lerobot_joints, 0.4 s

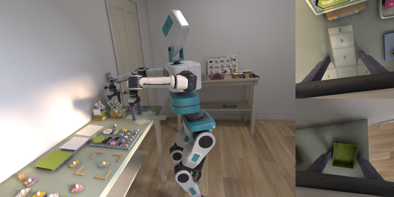R joints 91 27 -102 41 -81 84 -131, 629 -316 871, 0 0 -100, -58 -81 0, 90. L joints 97 2 -105 87 -82 76 64, 413 -55 862, 0 0 -100, -33 -95 0, 103. Torso joints 332. Base. Camera 267 1195 1377, 3 -96 -29, -99 1 -12
{"right_j1.pos": 91.3, "right_j2.pos": 27.1, "right_j3.pos": -101.8, "right_j4.pos": 41.0, "right_j5.pos": -80.9, "right_j6.pos": 83.8, "right_j7.pos": -131.0, "right_grip.pos": 70, "left_j1.pos": 97.3, "left_j2.pos": 1.9, "left_j3.pos": -105.0, "left_j4.pos": 86.9, "left_j5.pos": -81.6, "left_j6.pos": 75.8, "left_j7.pos": 63.9, "left_grip.pos": 81, "t1.pos": 332.3, "forward.pos": 0.0, "left.pos": 0.0, "turn_left.pos": 0.0}

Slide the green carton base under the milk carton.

{"right_j1.pos": 91.3, "right_j2.pos": 26.8, "right_j3.pos": -101.7, "right_j4.pos": 40.5, "right_j5.pos": -80.8, "right_j6.pos": 83.9, "right_j7.pos": -131.3, "right_grip.pos": 66, "left_j1.pos": 97.1, "left_j2.pos": 1.9, "left_j3.pos": -105.3, "left_j4.pos": 86.8, "left_j5.pos": -81.8, "left_j6.pos": 75.5, "left_j7.pos": 63.8, "left_grip.pos": 76, "t1.pos": 332.0, "forward.pos": 0.0, "left.pos": 0.0, "turn_left.pos": 0.0}
